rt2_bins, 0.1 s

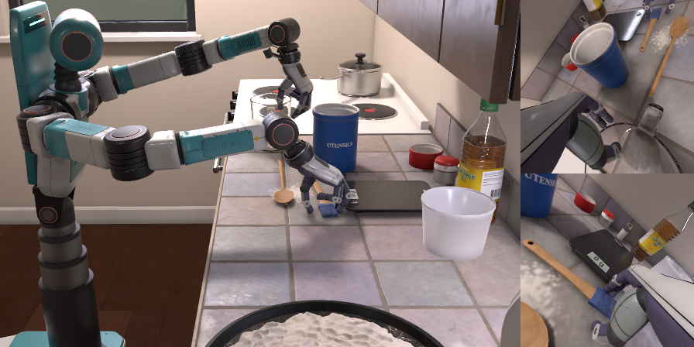R 748 -355 924, 0 0 -100, 99 11 0, 51, tips 15 15 122, 24 81 123, 6 81 123, -9 31 79, -19 32 71. L 681 88 1029, -35 17 -92, -83 40 39, 34, tips 15 -23 122, 24 -72 123, 6 -72 123, -8 -31 78, -18 -32 71. Camera 619 -1641 1519, -1 93 -37, 100 1 -1

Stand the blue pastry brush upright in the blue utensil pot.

0 128 128 128 128 128 128 128 129 130 128 128 125 128 128 125 128 128 128 128 128 128 128 128 128 128 128 128 128 181 128 126 128 128 131 128 128 131 128 128 128 128 128 128 128
